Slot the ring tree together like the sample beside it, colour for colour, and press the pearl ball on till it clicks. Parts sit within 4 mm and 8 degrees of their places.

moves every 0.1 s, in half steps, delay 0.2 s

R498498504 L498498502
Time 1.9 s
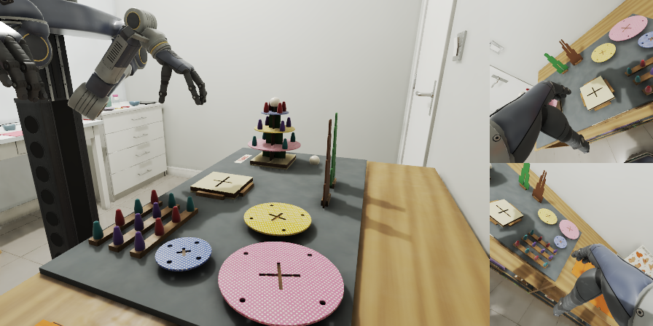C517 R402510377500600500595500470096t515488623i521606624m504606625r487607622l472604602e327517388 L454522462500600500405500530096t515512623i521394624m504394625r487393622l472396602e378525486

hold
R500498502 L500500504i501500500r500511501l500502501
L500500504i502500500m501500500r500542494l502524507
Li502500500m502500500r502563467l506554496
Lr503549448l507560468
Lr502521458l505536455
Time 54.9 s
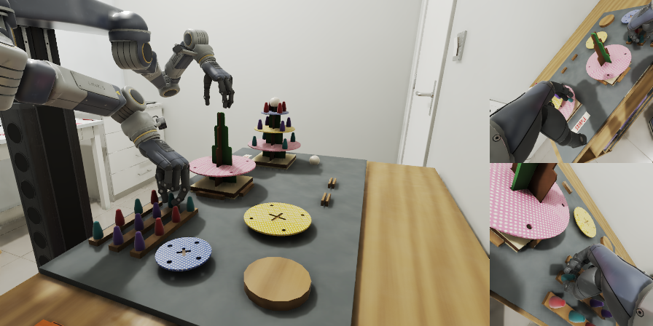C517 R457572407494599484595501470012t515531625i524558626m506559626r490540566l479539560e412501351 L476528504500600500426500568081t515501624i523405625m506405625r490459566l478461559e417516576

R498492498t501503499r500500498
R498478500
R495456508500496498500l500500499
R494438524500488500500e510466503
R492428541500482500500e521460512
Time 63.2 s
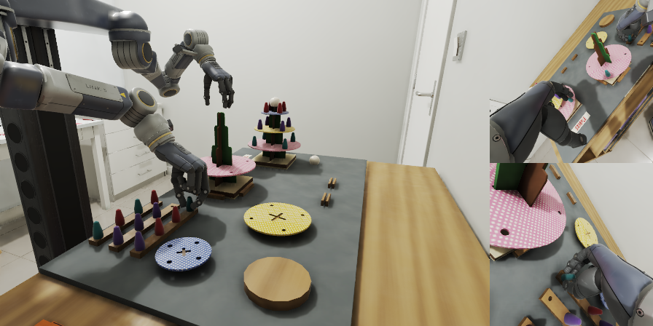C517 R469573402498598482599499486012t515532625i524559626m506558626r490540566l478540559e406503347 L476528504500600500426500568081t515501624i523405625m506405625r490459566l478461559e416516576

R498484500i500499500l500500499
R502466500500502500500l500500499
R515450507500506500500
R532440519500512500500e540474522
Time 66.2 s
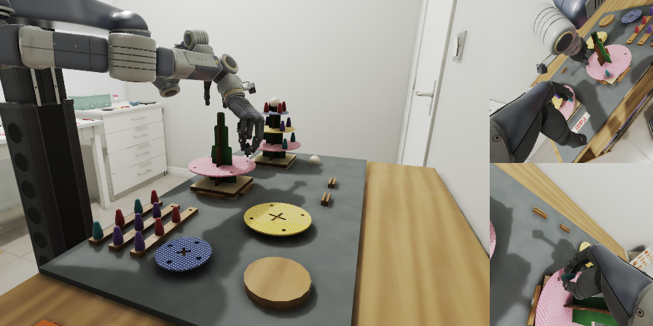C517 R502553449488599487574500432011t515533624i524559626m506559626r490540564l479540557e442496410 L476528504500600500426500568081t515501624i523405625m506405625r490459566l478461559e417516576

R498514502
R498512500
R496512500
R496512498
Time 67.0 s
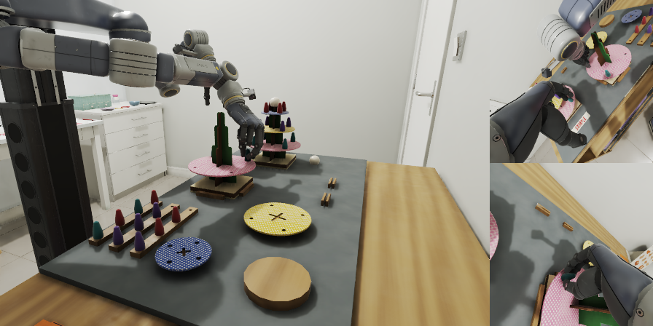C517 R502558450488598487574500432011t515533624i524559626m506559626r490540564l479540557e441498411 L476528504500600500426500568081t515501624i523405625m506405625r490459566l478461559e417516576

Rt501502500
Rt500501500i500499500
Rt500499500i500501500m500501500
Rt500498500i500502500m500503500
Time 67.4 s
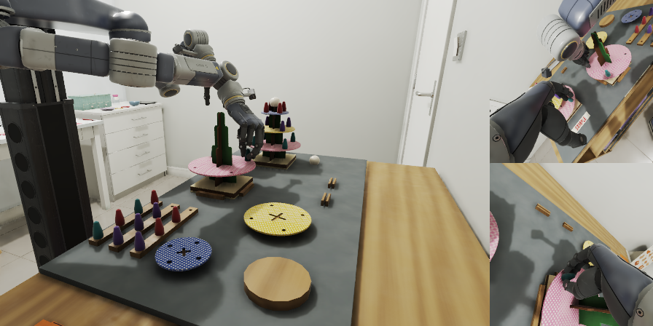C517 R502558450488598487574500432011t515533624i524559626m506559626r490540564l479540557e441498411 L476528504500600500426500568081t515501624i523405625m506405625r490459566l478461559e417516576

Rt500496500i500504500m500504500
Rt500495500i500506500m500506500
Rt500497500r500500501l500500501
Rr500500502
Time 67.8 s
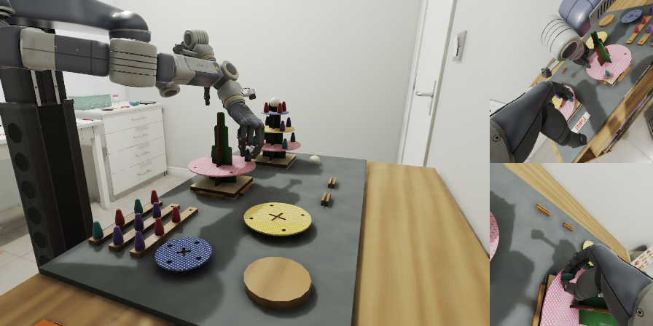C517 R502558450488598487574500432018t515530625i524562626m506562626r490540564l479540557e441498411 L476528504500600500426500568081t515501624i523405625m506405625r490459566l478461559e417516576

R496494498l500500502
R496476498
R498452498
R497432494502498500500e503462486
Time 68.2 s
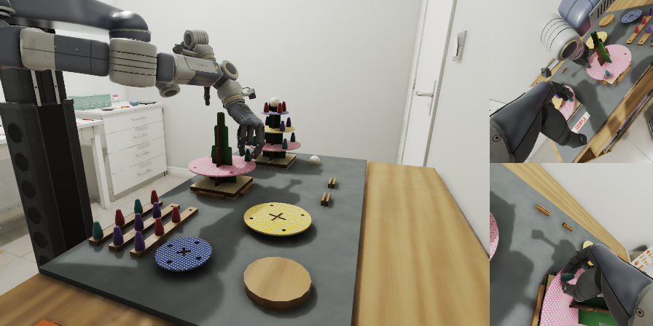C517 R502557450488598487574500432024t515527625i524566626m506566626r490540565l479539559e441498411 L476528504500600500426500568081t515501624i523405625m506405625r490459566l478461559e417516576

R493422483502494498500
R488424459502492498500
R484432436502490498500
R479452416504488498500e484476404
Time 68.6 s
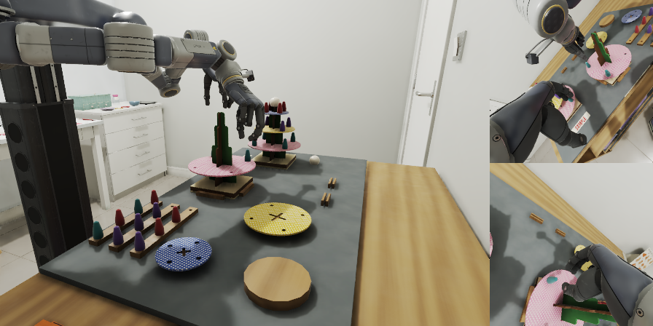C517 R501542447490599488576500435024t515527625i524566626m506566626r490540566l479540560e442491407 L476528504500600500426500568081t515501624i523405625m506405625r490459566l478461559e417516576

R476470404504488496500e473486393
R475486397504488496500e461494390
R471496397504488498500
R460504402504486498500
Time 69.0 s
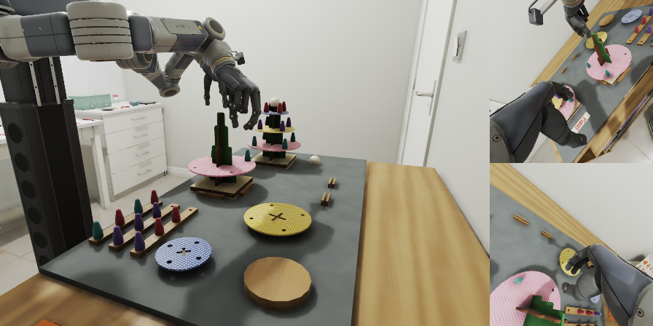C517 R497533429493599490581500441024t515527625i524566626m506566626r490540566l479540560e438486386 L476528504500600500426500568081t515501624i523405625m506405625r490459566l478461559e416515576

R448512411504486498500e431514398
R433520422504486498500e422518407
R421528437504486498500e415524414
R412534456504486498500e416530430
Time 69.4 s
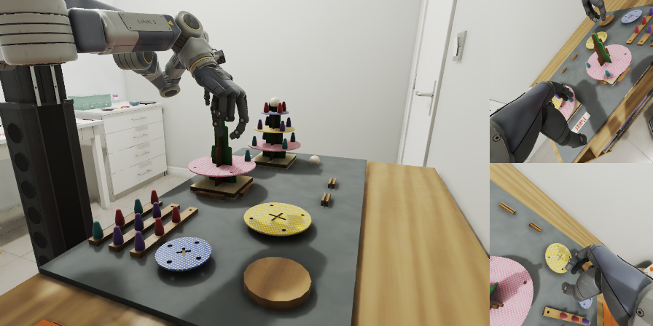C517 R488535408496600493587500450024t515527625i524566626m506566626r490540566l479540560e425488362 L476528504500600500426500568081t515501624i523405625m506405625r490459566l478461559e417516576

R406538472504486498500e419528445
R403540485504488498500e420530453
R402544491504488498500e419530461
R404544496504488498500e417528467
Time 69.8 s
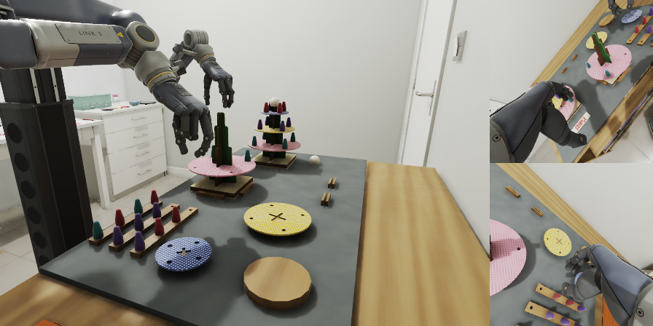C517 R469543399498600495592500460024t515527625i524566626m506566626r490540566l479540560e407494346 L476529504500600500426500568081t515501624i523405625m506405625r490459566l478461559e416516575

R406548498504488500500e416530475
R414554500504490500500e418528479
R424558499504490500500e421524487
R450552502e445520491
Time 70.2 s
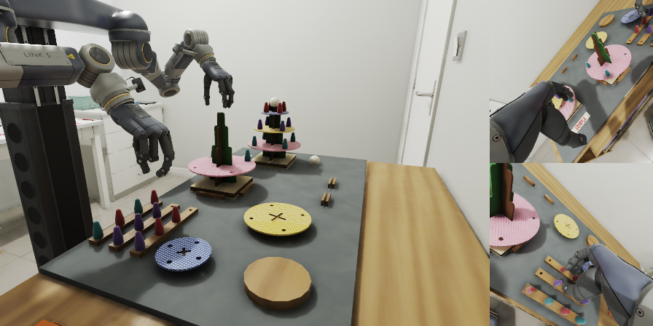C517 R449553399500600498595500468024t515527625i524566626m506566626r490540566l479540560e388501339 L476528504500600500426500568081t515501624i523405625m506405625r490459566l478461559e417516576

R476542502502496500500e470518499
R492526501e488510501
hold
hold
